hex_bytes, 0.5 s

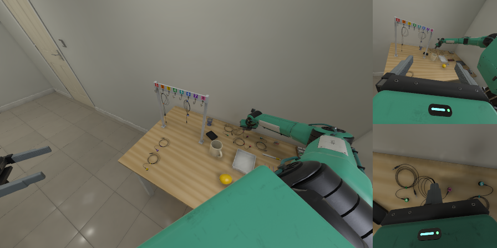R 460 712 688, 8 92 39, 98 -1 -19, 0. L -403 316 175, 79 15 59, 61 -18 -77, 110. Base. Head -29 44. Camera 782, 0 69 72, 100 0 0

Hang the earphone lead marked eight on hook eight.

8BA6D32CA798423737FFF800800800800800800000800800800800800
